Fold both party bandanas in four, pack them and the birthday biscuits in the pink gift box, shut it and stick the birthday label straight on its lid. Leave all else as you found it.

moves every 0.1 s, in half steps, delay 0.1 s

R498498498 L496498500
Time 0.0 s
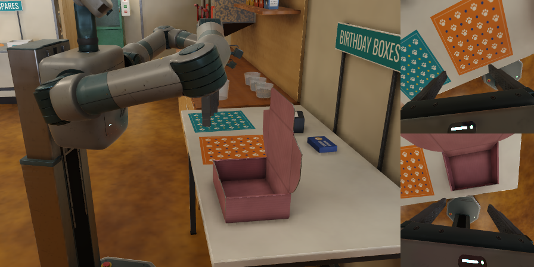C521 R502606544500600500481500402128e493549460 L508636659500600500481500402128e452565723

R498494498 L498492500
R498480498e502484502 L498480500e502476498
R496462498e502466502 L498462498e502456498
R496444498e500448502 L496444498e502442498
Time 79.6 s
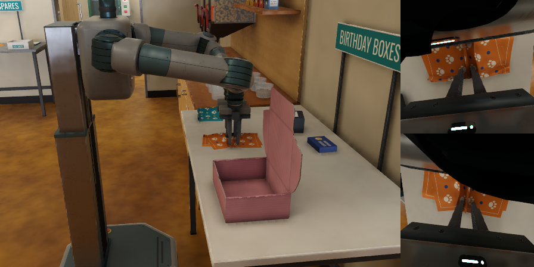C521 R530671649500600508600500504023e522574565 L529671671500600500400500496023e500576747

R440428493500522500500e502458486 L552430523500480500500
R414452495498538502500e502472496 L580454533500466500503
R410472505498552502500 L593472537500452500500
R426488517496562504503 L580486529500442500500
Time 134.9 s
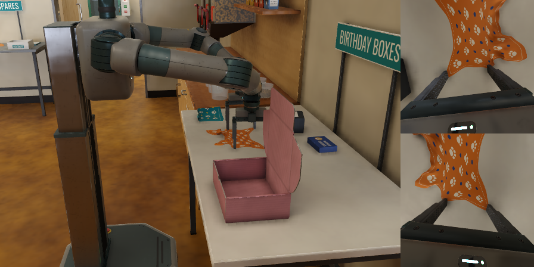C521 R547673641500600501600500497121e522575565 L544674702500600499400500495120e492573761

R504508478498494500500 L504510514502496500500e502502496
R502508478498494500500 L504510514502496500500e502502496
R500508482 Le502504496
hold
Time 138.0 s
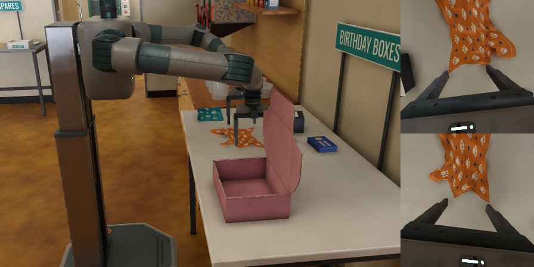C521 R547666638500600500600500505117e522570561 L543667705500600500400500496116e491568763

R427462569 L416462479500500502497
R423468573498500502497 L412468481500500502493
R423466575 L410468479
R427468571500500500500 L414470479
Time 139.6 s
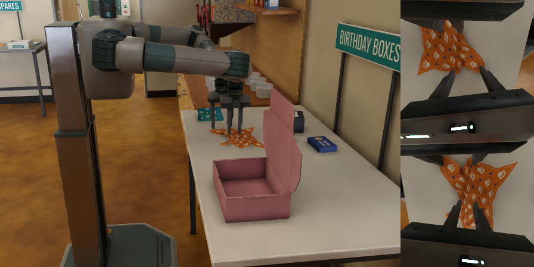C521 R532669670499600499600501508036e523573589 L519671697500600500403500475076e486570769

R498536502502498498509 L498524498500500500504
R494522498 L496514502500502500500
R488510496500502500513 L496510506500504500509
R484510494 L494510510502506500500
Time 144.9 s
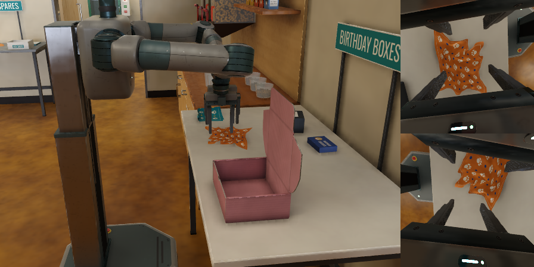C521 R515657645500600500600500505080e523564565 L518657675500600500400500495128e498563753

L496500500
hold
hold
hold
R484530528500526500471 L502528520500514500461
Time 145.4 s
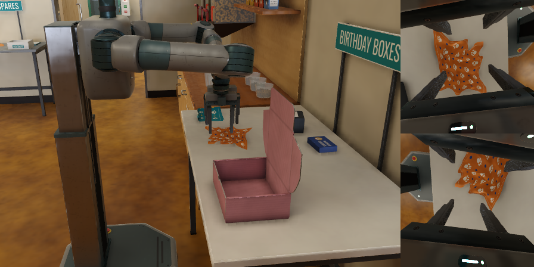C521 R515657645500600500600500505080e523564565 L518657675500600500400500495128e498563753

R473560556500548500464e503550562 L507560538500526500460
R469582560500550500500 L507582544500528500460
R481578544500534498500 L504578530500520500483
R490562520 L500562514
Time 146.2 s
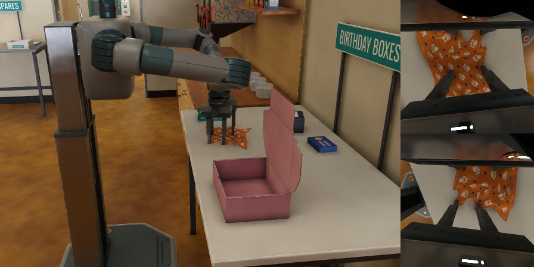C521 R511673655500600500597500478053e523577576 L519673682500600500401500510085e495572756

R506510478498490500509 L492512498500494500504
R506510474498490500500 L492512498500494500500
R506510474498490500509 L490512498500494500504
R506510474498490500500 L490512498500494500500
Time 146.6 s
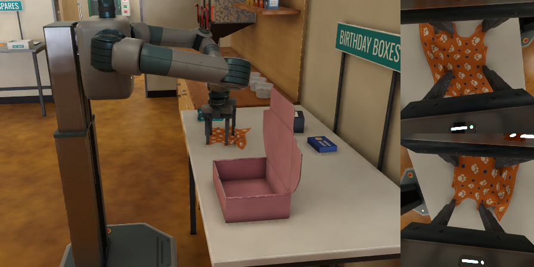C521 R512673653500600500599500483072e523577574 L519673682500600500400500508093e495573756

R506510476498490500509 L490512498500492500505
R506510474498490500500 L490512498
R506510474498490500510 L488512498500494500504
R506510474498490500500 L488512498500494500500
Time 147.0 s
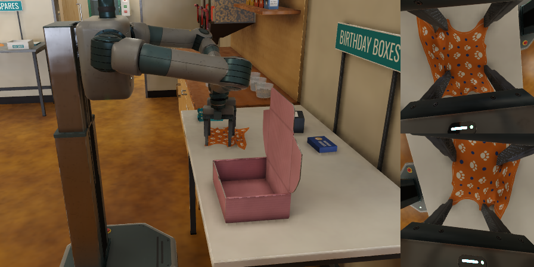C521 R513673650500600500599500489089e522576571 L518673681500600500400500504101e495573756

R504510474498488500509 L488512498500492500505
R504510474498488500500 L488512498500492500500
R504510474498490500509 L488512498500492500504
R506510474498490500500
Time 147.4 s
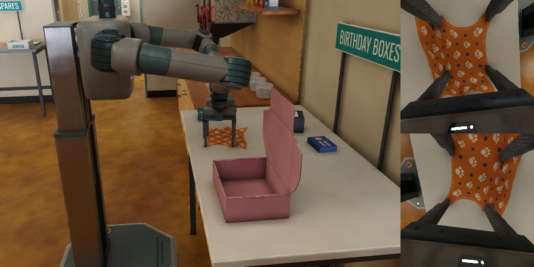C521 R514673647500600501600500496108e522575568 L517673681500600500400500501109e495573756

R506510472498490500510 L490512500502494500504
R506510472498490500500 L488512500502494500500
R504508474498490500493 L488510500502494500494
R504506482 L490508498
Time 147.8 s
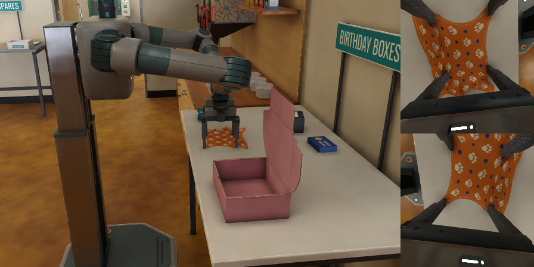C521 R515673643500600501600500501126e522574565 L516673680500600500400500498116e495574756

R502502492 L494504496500496500500
R500494496 L496496496
R500484498 L496486496
R502462498e504468500 L498464498
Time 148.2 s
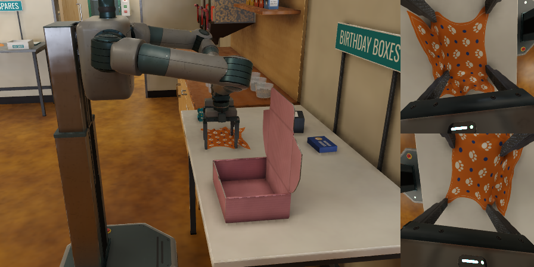C521 R515673642500600500600500504119e522574563 L515673680500600500400500495110e495574756

R508442498500500500497 L506444498
R532438498 L530438500
R560446495500500500496 L556446499e512460488
R584458495 L576456501
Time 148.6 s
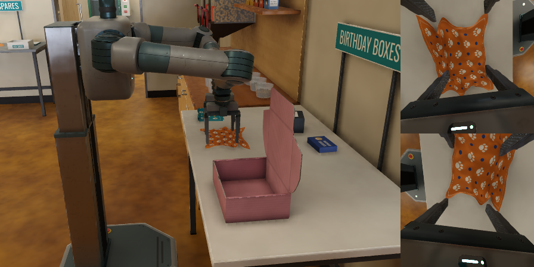C521 R517666642500600500600500504116e522568563 L517666680500600500400500495110e495570757

R594464493500500500497 L586462499
R596466493 L586466499
R590466493 L580466499
R562474495 L554476501
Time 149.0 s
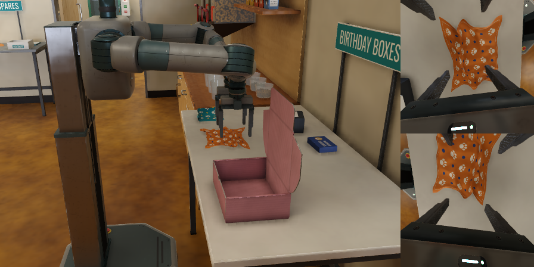C521 R533659641499600500600501504110e522563561 L531659680500600500400500495110e498564753

R530488498
hold
hold
hold
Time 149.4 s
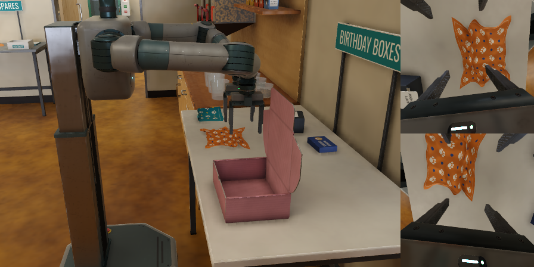C521 R541656640499600500600501504110e523562562 L538656680500600500400500495110e499563751

hold
hold
R488522506500508498469e502510514 L492520496500500500466
R478544514500518498460 L486540494500500500460e504524490
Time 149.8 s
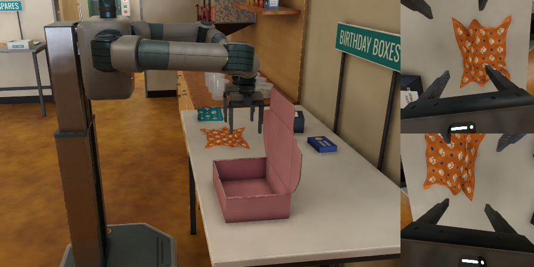C521 R541656640500600500600500504110e523562562 L538656680500600500400500495110e499563751

R472564518500524500460 L482558492500500500460
R476566518500524500483 L484560492500500500466
R482564510 L488562494
R490554504 L492560496
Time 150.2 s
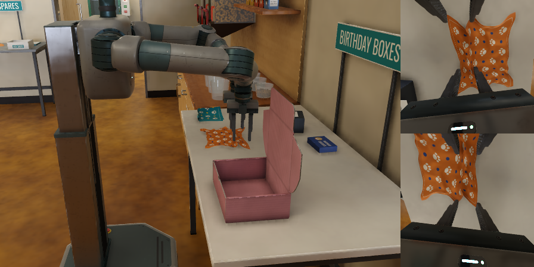C521 R537667643500600500600500491054e523567565 L536666679499600500400499495040e499568750

R496542500 L496548496
R498530500500500500508 L498536498500500498510
R502518498 L502518500
R506510496500498500511 L506512502500500500509
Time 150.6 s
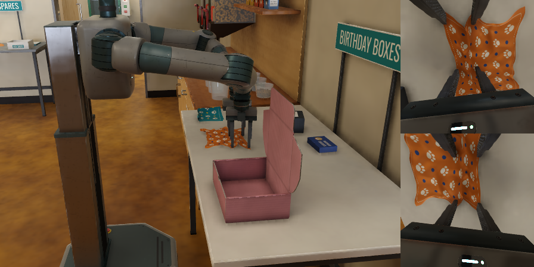C521 R537673644500600500599500489062e523573567 L535673678500600500400500495050e499574749

R510510496 L510512502
R514510494500496500508 L512512502500500500510
R516510494 L514512502
R516510494500496500509 L514512502500500500510
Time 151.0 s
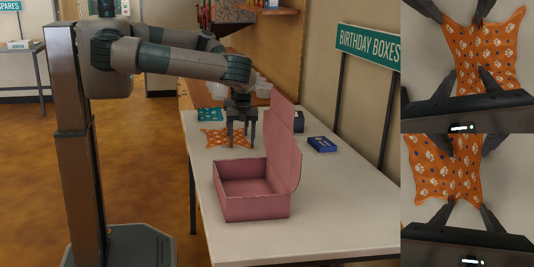C521 R538673644500600500600500491078e522573567 L537673678500600500400500495069e499574748

R514510494500496500500 L514512502
R514510492500496500508 L512512502502500500510
R514510492498496500500 L512512504
R514510492498496500509 L512512504500500500511
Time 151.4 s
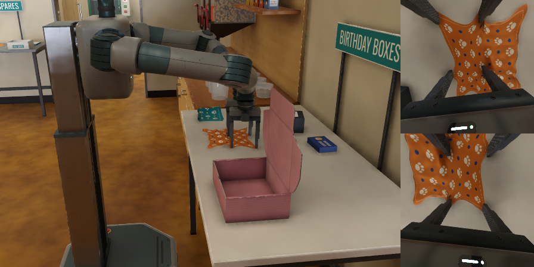C521 R541673643500600501600500493094e522573567 L539673678500600500400500495088e500574747

R514510492 L512512504
R512510492500496500509 L512510504500500498509
R514510492 L516510504
R514510492500496500508 L516510502502500498510e506498490
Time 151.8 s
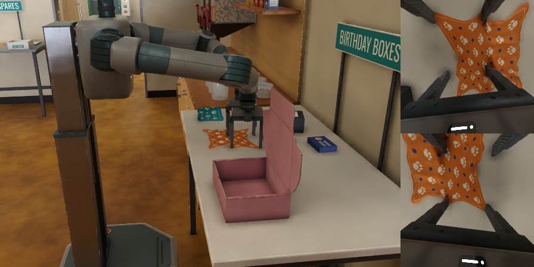C521 R543673643500600500600500495112e522573567 L541674679499600499400499495108e500575746

R514510492 L518510504
R512510492498496500509 L514510504500502498509
R514510492498496500500 L514510504
R514508494498496498493 L512510502500500498494
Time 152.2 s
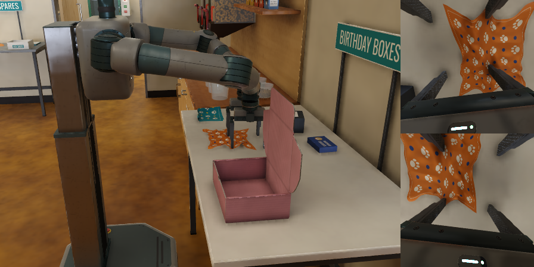C521 R545674642499600500600501497127e522574567 L543674679499600500400499495127e501574745

R512504496 L510508498
R506500502 L506502494
R502492502 L504494494
R500480502 L502482496
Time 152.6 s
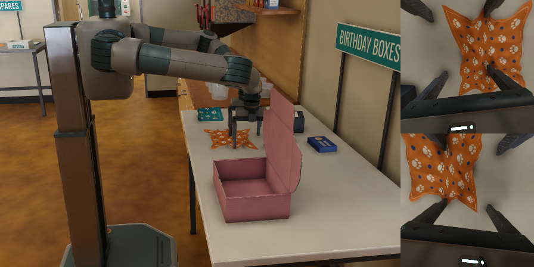C521 R547674642499600500600501498121e522574567 L545674679499600500400499495121e502574744

R498458506e504470504 L498460502
R496438516500498498503 L494438514500500498497
R493436544500496498500 L487436542500500498497
R491448572500496500505 L481448574
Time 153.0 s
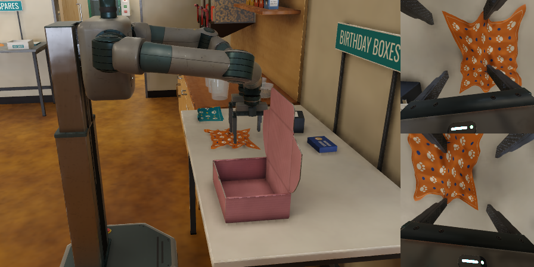C521 R547667644500600500600500499124e523569568 L545667679500600500400500495118e501571746

R489460594500494500500 L477460594e457470577
R492466602500494500500 L478466602500500502497e451472579
R490466602500494500500 L476468602e451474573
R489468596500494500500 L477468596
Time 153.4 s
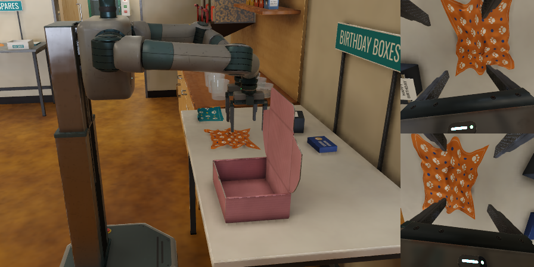C521 R546659660500600499600500502126e524566580 L542660696500600499400500495115e494565759

R493476566 L483478566
R494488532
L496496504
hold
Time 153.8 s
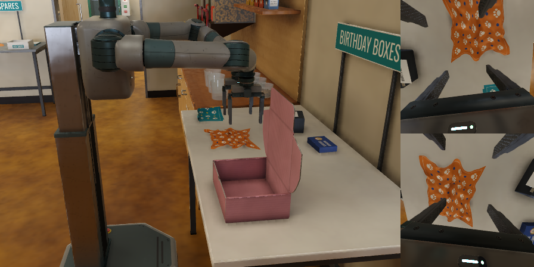C521 R545656671500600499600500505126e523565592 L539656707500600499400500495115e487562768

R500500496502500500500
hold
hold
hold
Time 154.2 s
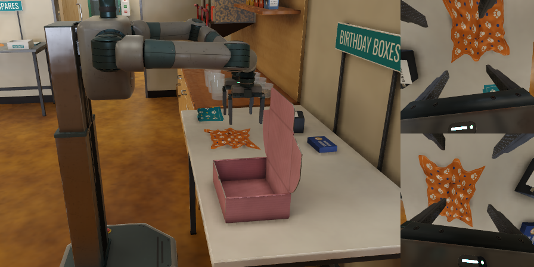C521 R545656671500600500600500505126e523565592 L539656706500600500400500495115e487562768

R488518498500500500467 L502526478500508498476
R476538496500500500460e498520506 L503552460500516498465
R468556498500500500460 L503570454500518500500
R468560498500500500469 L503566464500516500500
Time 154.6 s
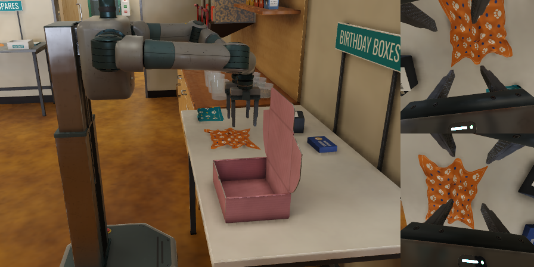C521 R542661671500600500600500505069e523568592 L540664702500600500400500502080e490566764

R476562498 L502556478
R484558498 L500548486500506498500
R494548498 L498536492
R496536498502500498510 L500528496500500500504e508514486
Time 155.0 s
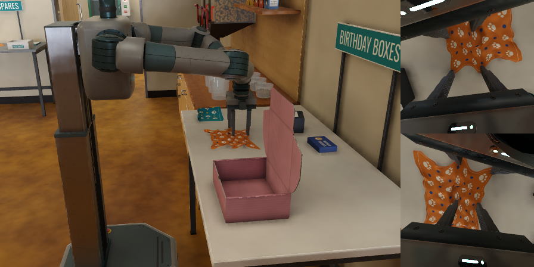C521 R539671671500600499600500505055e522573593 L540672699500600500400500506080e492571761

R502520498 L502516504500498500500
R506510496500500500511 L502512510502496500507
R512510496 L504512518502494500500
R514510496500500500509 L506512522500494500507
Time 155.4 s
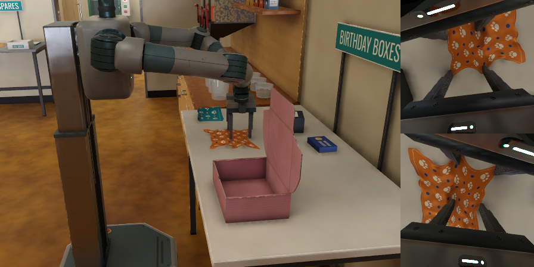C521 R539673671500600500600500505074e522576593 L541673699500600500400500505091e492572760

R514510494 L508512524500494500500
R514508494500500498510 L506512522500494500507
R514508492 L506512522502492500500
R514508492498500498510 L504512522502492500507
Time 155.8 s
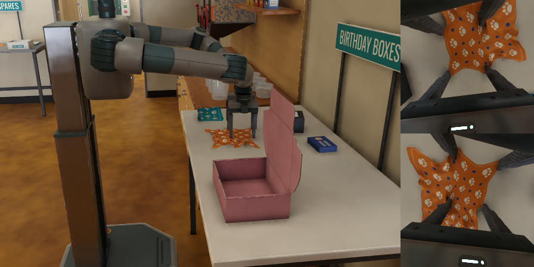C521 R542673671500600501600500505093e522576593 L543673702500600499400500502104e492572761

R514508492 L504512524502492500500
R514508494498500498494 L504510522502494500493
R512504498 L502508514
R508500502 L500504506
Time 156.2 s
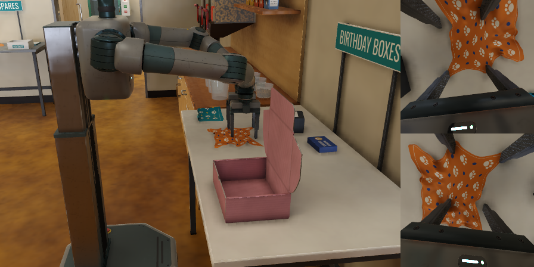C521 R544674670499600500600501504097e522577594 L544673705500600500400500498111e491572762

R504492504 L498496500500498500504
R502482502 L498484500
R500458500e504470494 L498460500500500500500
R492436496500504498488e506456488 L498438496502496500491
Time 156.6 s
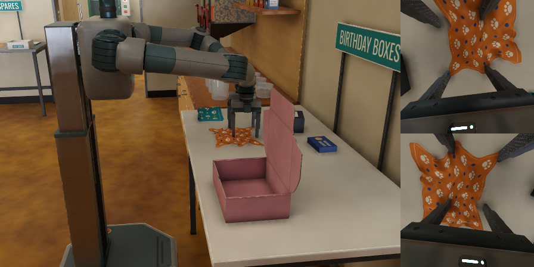C521 R545673671499600500600501504097e522576594 L544673706500600499400500497105e490572763

R460436485500524498500e508454472 L502442480502476500500
R426452473500548500476e507466458 L507462462500450500492
R401468461500566502500e507474452 L511482450500434500500
R397472462500572502490e505476454 L515486448500426500491
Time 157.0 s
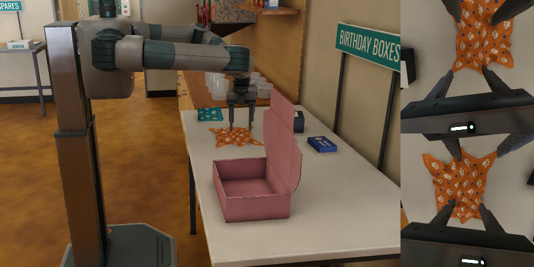C521 R537663668501600500599499487073e523568590 L545664702500600500402500479088e491567762

R399474465500574502500e503480464 L513488448500426500500
R406476473500574502494 L513486448500426500491
R420482487500574502500 L513486448500426500500e527502456
R436488501500574502495 L513486448500426500492e529498452
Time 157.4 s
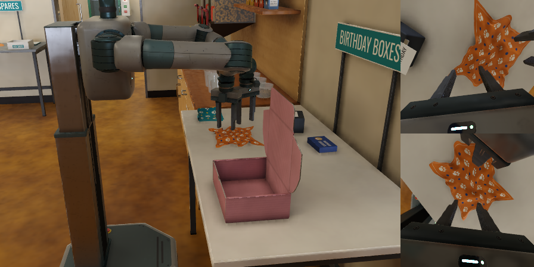C521 R519658663500600500581500441057e524564582 L548662692500600500425500434070e497567755

R454492513500574502500 L515486446500426498500
R464496523500574500496 L513488448500426498491
R472498528500574500500 L513488448500426500500
R474500532500574500496 L513486448500424500491
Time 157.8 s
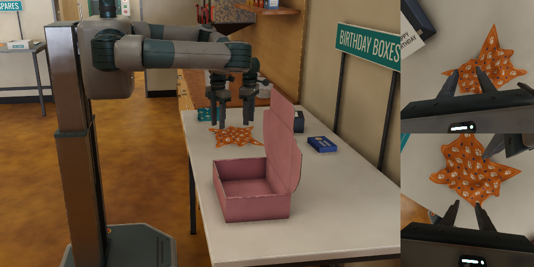C521 R513657665500600500552500415048e524564584 L550660684500600500456500410053e500567749

R478500532500574500500 L513486448500424500500e523500452
R478500530500570500500e496510532 L513488450500430500500
R484500522500550500500 L509490464500452500500
L504494482500476500500
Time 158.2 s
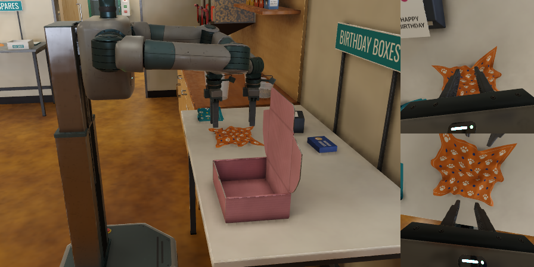C521 R509658671500600499511499401044e523567590 L553658675500600500498500400044e504567741

hold
hold
hold
R522526504502496490500 L482526508500496508500
